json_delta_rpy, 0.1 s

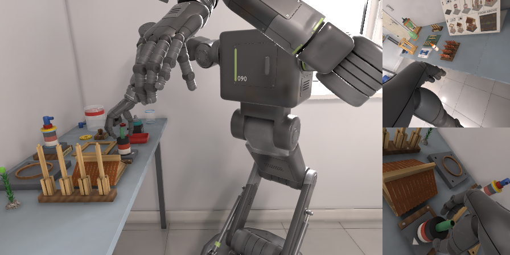R 344 -420 103, 0 -1 -100, 90 -43 0, 45, tips 15 12 124, 24 71 126, 6 72 125, -10 43 56, -22 42 51. L 550 90 352, 0 0 -100, -100 0 0, 96, tips 15 12 123, 21 -106 124, 4 -106 125, -13 -107 122, -28 -104 102. Base. Camera 837 397 419, -71 -64 -31, -66 75 -3

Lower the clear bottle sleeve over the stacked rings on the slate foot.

{"right": {"position": {"x": -1.0, "y": -1.8, "z": 21.3}, "grip": 0.66, "thumb": {"thumb_x": 0.0, "thumb_y": -4.4, "thumb_z": 0.0}, "index": {"index_x": 0.1, "index_y": 7.6, "index_z": 0.0}, "middle": {"middle_x": 0.0, "middle_y": 7.4, "middle_z": 0.0}, "ring": {"ring_x": 0.0, "ring_y": 0.0, "ring_z": 1.0}}}
